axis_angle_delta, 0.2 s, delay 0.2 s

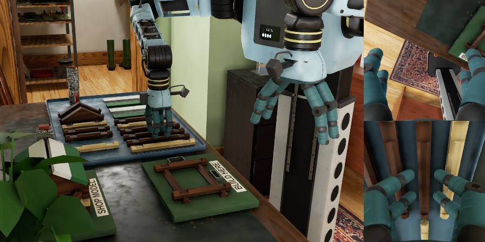R 334 -259 42, -1 0 -100, 45 89 0, 27, tips 19 -21 131, 19 22 131, -19 22 131, -19 -21 131. L 507 263 255, 0 0 -100, 0 -100 0, 112, tips 19 66 131, 19 -66 131, -19 -66 131, -19 66 131. Base. Camera 1165 617 527, -68 -64 -35, -69 72 1

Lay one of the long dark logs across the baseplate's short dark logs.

right position: 0.0 0.0 -2.1; rotation: 0.53 -0.50 -0.69 0.7; gripper: 2.7; thumb: 0.0 0.0 0.0; index: 0.0 -0.1 0.0; middle: 0.0 0.0 0.0; ring: 0.0 0.1 0.0
left position: 0.0 0.0 0.0; rotation: -1.00 0.09 -0.02 0.1
base: 0.0 0.0 0.0
